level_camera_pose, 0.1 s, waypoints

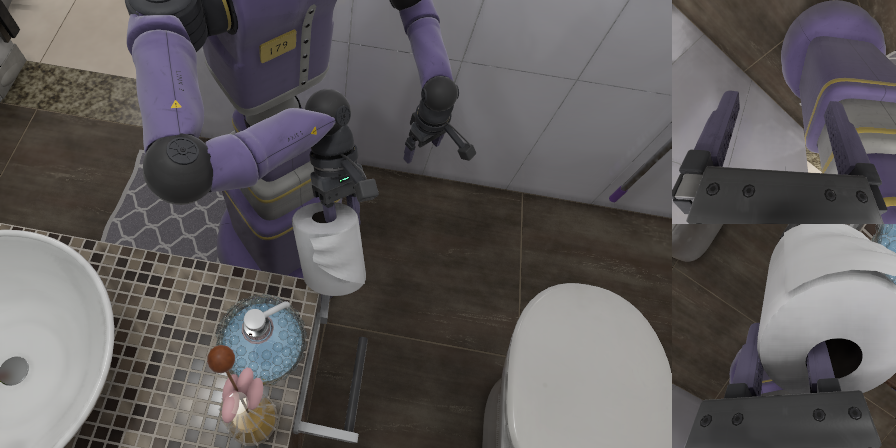R 40 733 365, 16 82 -54, -84 -17 -51, 29. L 221 939 648, 0 100 0, -82 0 -57, 68. Camera 1228, 3 90 44, 100 -4 0
R510683341516582446416483449029 L555735412500600500418500443068

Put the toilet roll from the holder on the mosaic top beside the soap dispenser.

R500682342519592465417496444021
